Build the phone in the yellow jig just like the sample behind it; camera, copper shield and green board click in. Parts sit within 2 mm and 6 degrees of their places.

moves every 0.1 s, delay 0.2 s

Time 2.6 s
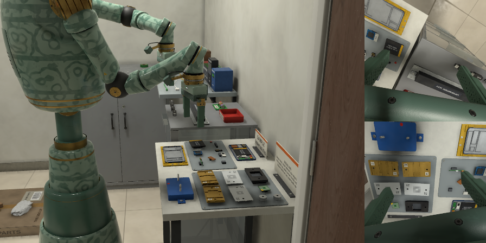C518 R509601558500600499464501593110e444574579 L483588653501600501465500594110e438523709

hold
B500499496
B500498487
B500496474
R500500499 B500494461
B500491449
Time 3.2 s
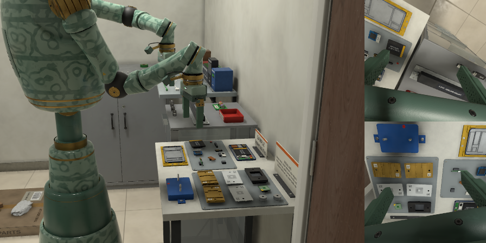C518 R508601556500600499466501594110e444574578 L484588651501600501466500594110e440523707

B501490439
L499499499 B501489432
B500488427
B500487423
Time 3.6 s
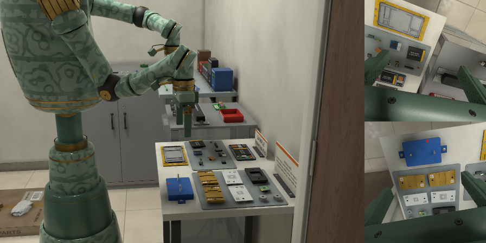C518 R500601536500600499479501598110e440574567 L490588634501600500480500598110e454524696

B500487422
B500487424
B500488428
B500489435
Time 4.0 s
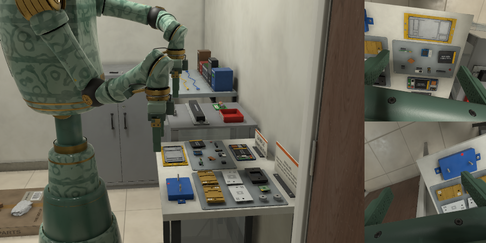C518 R480601505499600499504501600110e430574551 L494588602501600500505500600110e473523674

B500490443
B500492454
B500494466
B500497479
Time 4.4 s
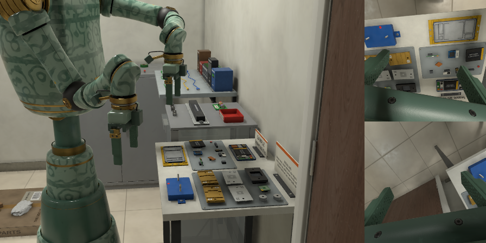C518 R460601485499600500523500597110e419574540 L491588578501600500523499597110e485523652

hold
hold
hold
hold
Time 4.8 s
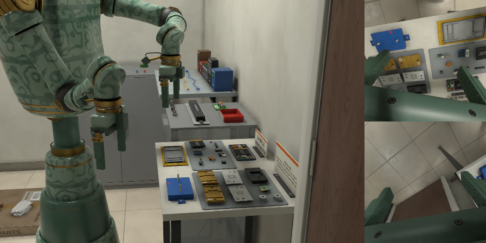C518 R453601481499600500528500596110e415574536 L490588572501600500528499596110e488523643

hold
L498499508500498500500
L498497518500495500500
L497490531500491500500
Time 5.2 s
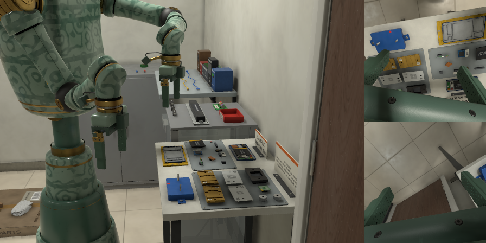C518 R454601481499600500528501596110e415574537 L490588572501600500528500596110e488523644

L495483539500489501500
L494476544500487501500
L493472546501485501500
L494471544501485501500
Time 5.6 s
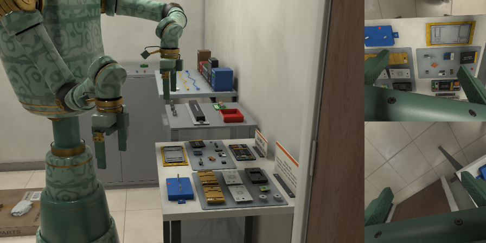C518 R454601481499600500528501596110e415574537 L489584583501600500517500599110e490520655

L495473540501487501500
L496479530501490501500
L497487520501493501500
L498493510
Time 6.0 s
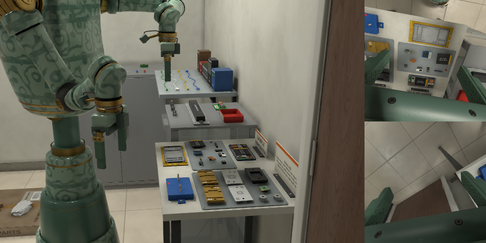C518 R454601481499600500528501596110e415574536 L486572603500600500495500600110e488510674

L499497504500499500500
hold
L500500500
hold
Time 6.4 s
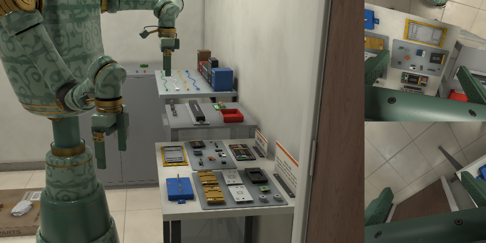C518 R454601481499600500528501596110e415574537 L485569607500600500490500599110e487507679

R500503500e503501503 L500503500
R500508500e505506504 L500508500e501504499
R500513500e504513503 L500513500e502507498
R499518500e503519502 L500518500e502511498
R499523500e499524499 L499523500e503515498
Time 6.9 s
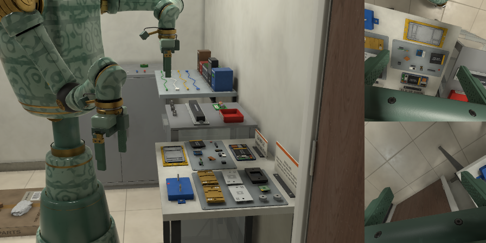C518 R454603481499600500528501596110e415575537 L485571607500600500490500599110e487508679

R500528500e490529493 L499527500e503518498
R500527500e491528492 L500526500e503519498
R500525500e496525496 L500524500e503519498
R500522500e500523499 L500522500e503519499
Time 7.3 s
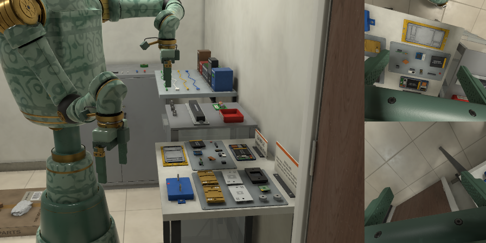C518 R454613481499600499528501596110e414585536 L485581607500600500490500600110e488514678

R500521500e499523499 L500521500e503518499
R499521500e501522500 L500520500e503517499
R499523500500500501500e501522500 L499520500e503518499
R500522501e503521500 L499519500e503517499
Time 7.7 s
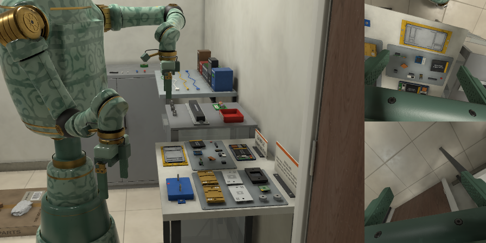C518 R454623481499600499528501596110e413596535 L485591607500600500490500600110e489522678

R500523501501500501500e502522499 L500520501e504517499
R499525501501500501500e501523499 L500521501e504518499
R499526500500500502500e502523500 L500521500e504519498
R499526500500500502500e501523499 L500521500e505519498
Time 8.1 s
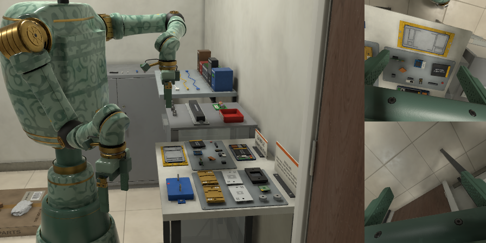C518 R454633481498600500528501596110e413605535 L485600607500600500490500599110e490529678

R499526500e500523498 L500522500e505519498
R499526500501500501500e501523499 L499520500e505517498
R499526500501500502500e502523499 L499520500e505517498
R499525500e503522501 L499519500e505517498
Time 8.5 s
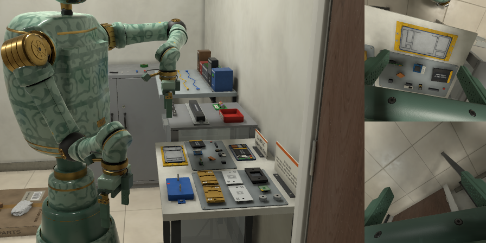C518 R453644481495600500528501596110e413615535 L486609607500600500490500600110e492537677

R499522500500500502500e506521504 L500518500e505515498
R499517501e514517509 L499513501e504511498
R499511501e511511507 L499507501e503505499
R500504500e504504502 Le501499499
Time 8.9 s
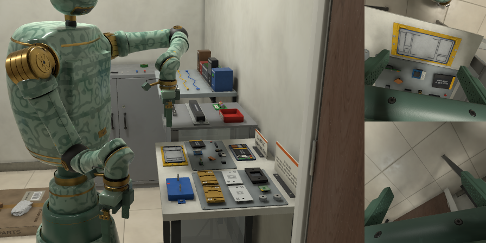C518 R453655481493600501528501596110e415624535 L485617607500600500490500599110e494544676

Re499500498
hold
hold
hold
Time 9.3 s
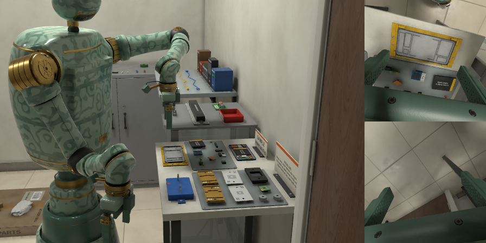C518 R453657481493600501528501596110e418627537 L485619607500600500490500600110e495545676

L505501504500499500460
L512501510500498500460
L522502518500497500460
L530505524500496500460
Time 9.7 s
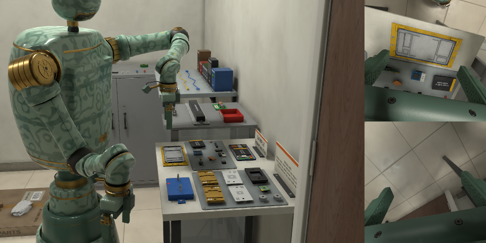C518 R453658481492600501528501596110e418627537 L486619608500600500490500599108e495545677

L535508528500495500460
L537510529501495499480
L538512529501495499500
L537514529500495499500
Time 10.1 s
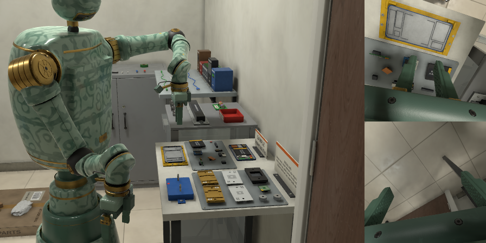C518 R453658481492600501528501596110e418627537 L498621617499600500484500599028e491548687

L536516529500494499500
L536519528500494499500
L534523527500494500500
L532526525501495499500
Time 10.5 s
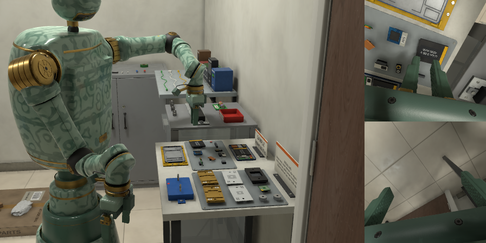C518 R453658481492600501528501596110e418627537 L513627630500600500476500597019e487552694

L527530521501495499500
L521531516500495499500
L513527509500496499500
L505519503
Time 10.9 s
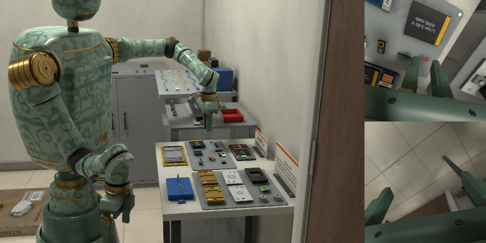C518 R453658481492600501528501596110e418627537 L527638641500600501469499595019e486558694

L501510500500499499500
hold
hold
hold
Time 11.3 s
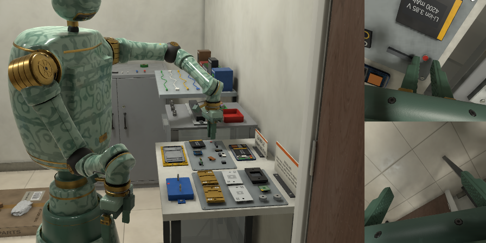C518 R453658481492600501528501596110e418627537 L530647643500600501465499594019e487562693

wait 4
L499503500
L499508501
L499510501
L499508500
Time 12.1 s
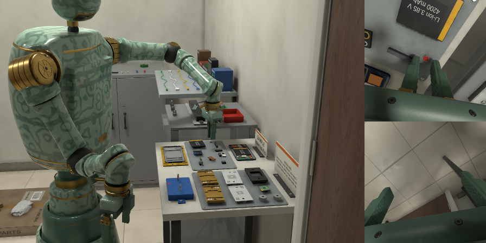C518 R453658481492600501528501596110e418627537 L530647643501600501465500594019e487563693

L500505500
L500503500
hold
hold
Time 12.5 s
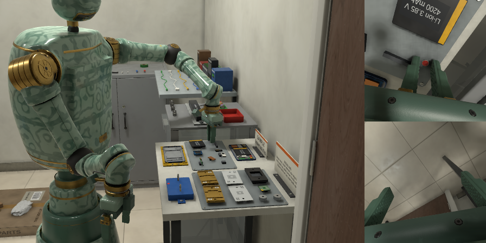C518 R453658481492600501528501596110e418627537 L530651643500600501465499594019e487564692

hold
L500501500
L500501500499500500490
hold
hold
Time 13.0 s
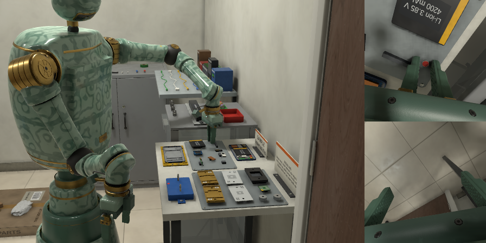C518 R453658481492600501528501596110e418627537 L530652643500600501465500594019e487565692

L499500500500500500497
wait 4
L500496500
L499492500
L496489496
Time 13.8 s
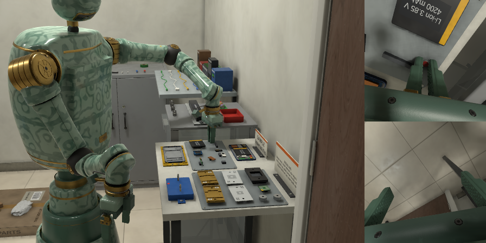C518 R453658481492600501528501596110e418627537 L530652643500600500465500594010e487565692

L492488490500502500500
L485489479501504500500
L478490469500505500500
L473492462500506500500e510494484
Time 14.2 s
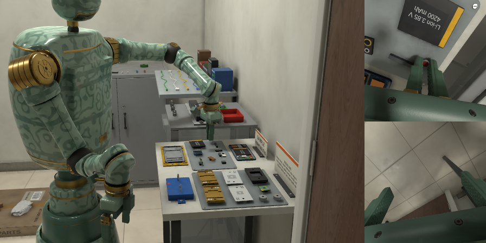C518 R453658481492600501528501596110e418627537 L529648642501600500466500594010e487563693

L470494459500506500500
L469496458500506500500
L470498459500507501500
L470500459500507501500
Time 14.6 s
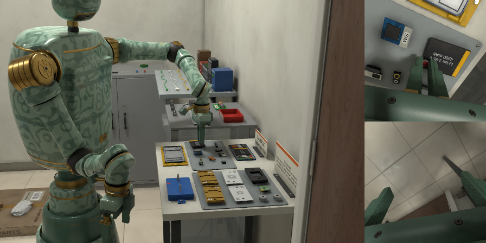C518 R453658481492600501528501596110e418627537 L517644624501600500475500597010e491561687

L469502459500506500500
L471504461500506500500
L474506465499506500500
L481508474499504500500
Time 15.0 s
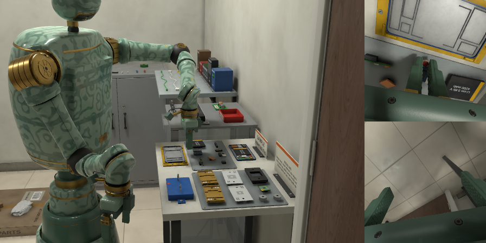C518 R453658481492600501528501596110e418627537 L504645606501600501484499599010e496562674

L488508485500503500500
L494505493
hold
L500500500
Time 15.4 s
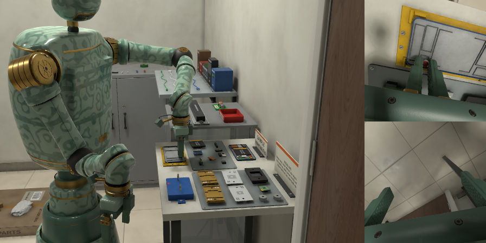C518 R453658481492600501528501596110e418627537 L497648597501600501490499599010e498565663

hold
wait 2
L500501500
L501503500
L501504500
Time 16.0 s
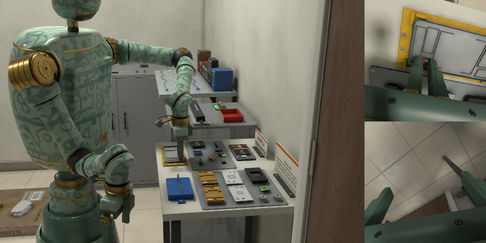C518 R453658481492600501528501596110e418627537 L497649597501600501490500599010e498565662

L500503500
L499503501499500500500
L499504501
hold
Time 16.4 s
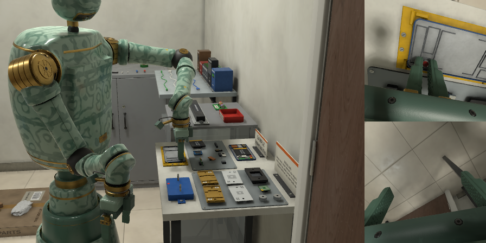C518 R453658481492600501528501596110e418627537 L498650596501600501490499599010e498566662

L500502500
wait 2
L500501500
L500500500500500500505
hold
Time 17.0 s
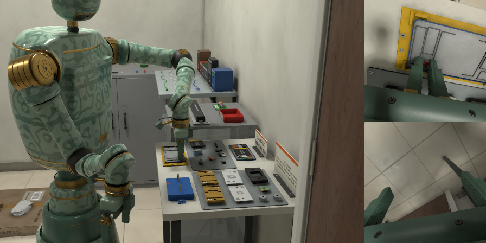C518 R453658481492600501528501596110e418627537 L497650597501600500490500599010e498566663

hold
hold
L500494500
L500489500500501500500
L501489501500505500500
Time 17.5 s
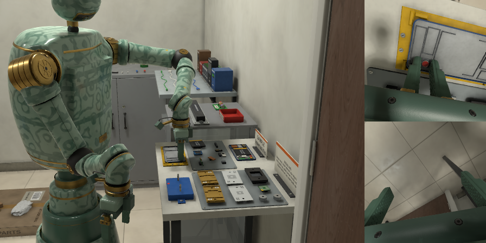C518 R453658481492600501528501596110e418627537 L497650597501600500490500599015e498566663

L502492503500512500500
L506492507500522500500
L510492512500530500527
L513493515500535500500
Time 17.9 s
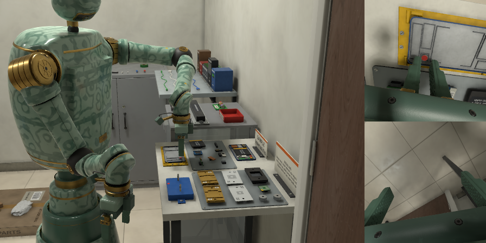C518 R453658481492600501528501596110e418627537 L498646597501600500502500600015e498564664

L514494516500538500500
L515496516500539500500
L516497516500539500500
L516498517500539499500
